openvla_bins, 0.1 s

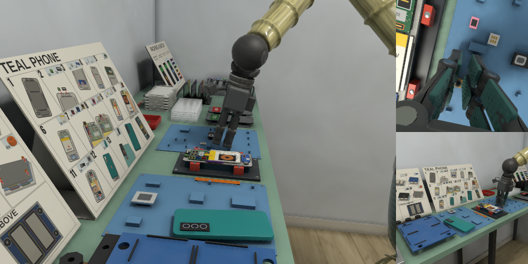R 67 17 862, -25 90 35, 13 -33 94, 12. Camera 338, 4 -94 -34

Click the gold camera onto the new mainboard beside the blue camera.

126 124 124 128 128 128 17
